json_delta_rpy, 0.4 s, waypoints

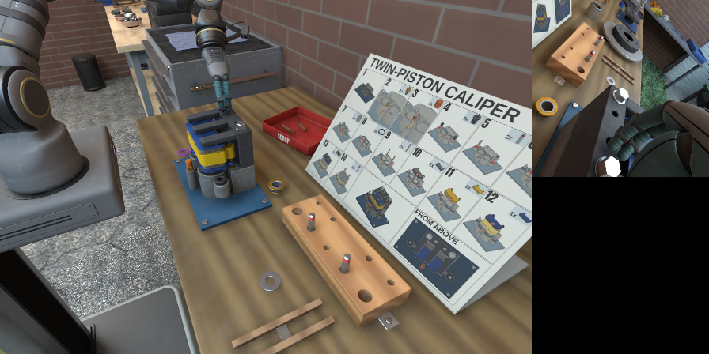R 439 -8 177, 1 0 -100, -32 -95 0, 30, tips 13 18 104, 20 61 106, 5 60 105. Base. Camera 252 -620 457, 33 72 -62, 90 -44 -3

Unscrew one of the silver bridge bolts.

{"arm": {"position": {"x": -1.4, "y": 1.0, "z": -1.1}, "rotation": {"roll": 0.3, "pitch": 0.4, "yaw": -31.3}, "grip": 0.38, "thumb": {"thumb_x": -0.4, "thumb_y": -0.3, "thumb_z": 0.8}, "index": {"index_x": 0.9, "index_y": 0.7, "index_z": 0.0}, "middle": {"middle_x": -0.3, "middle_y": 0.5, "middle_z": 0.3}}, "base": {"forward": -0.1, "left": 0.0, "turn_left": 0.0}}
